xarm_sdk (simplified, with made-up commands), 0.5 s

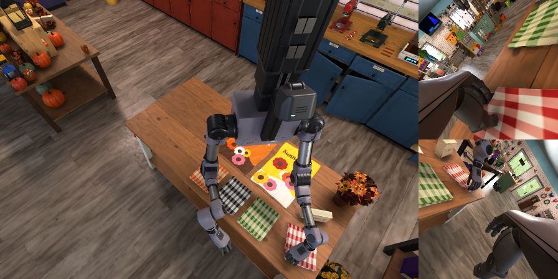R 470 -243 203, 21 -15 -97, 57 82 0, 68, tips 15 5 124, 24 88 125, 5 88 125, -14 88 122, -37 88 109. L 538 181 18, 18 0 -98, -31 95 -5, 31, tips 15 -24 124, 23 -70 125, 5 -69 125, -13 -69 122, -33 -70 110. Base. Camera 679 -320 1494, -56 5 -83, 8 100 0
right.set_servo_cartesian([469.9, -243.0, 202.6, 179.9, 15.0, 144.9])
right.set_gripper_position(606)
right.move_thumb(14.8, 4.9, 124.5)
right.move_index(24.3, 88.2, 125.4)
right.move_middle(5.0, 88.4, 125.3)
right.move_ring(-14.5, 88.2, 121.6)
right.move_little(-36.7, 88.2, 109.3)
left.set_servo_cartesian([538.5, 181.0, 18.0, -177.0, 9.9, -161.3])
left.set_gripper_position(272)
left.move_thumb(15.2, -23.7, 124.3)
left.move_index(22.5, -70.0, 125.4)
left.move_middle(5.0, -68.8, 125.3)
left.move_ring(-12.7, -69.1, 121.7)
left.move_little(-32.8, -69.5, 109.7)
base.move(0.0, 0.0, 0.0)

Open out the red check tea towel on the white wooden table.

right.set_servo_cartesian([469.6, -242.9, 202.6, 179.9, 15.0, 144.9])
right.set_gripper_position(605)
right.move_thumb(14.9, 4.5, 124.5)
right.move_index(24.3, 88.1, 125.4)
right.move_middle(5.0, 89.0, 125.3)
right.move_ring(-14.9, 87.9, 121.5)
right.move_little(-36.5, 88.0, 109.5)
left.set_servo_cartesian([537.4, 184.0, 16.7, -177.1, 9.9, -161.3])
left.set_gripper_position(59)
left.move_thumb(15.8, -38.3, 121.7)
left.move_index(22.0, -60.4, 123.8)
left.move_middle(5.0, -62.4, 124.5)
left.move_ring(-12.3, -61.1, 121.7)
left.move_little(-30.8, -62.0, 109.7)
base.move(-0.1, -0.1, 0.0)
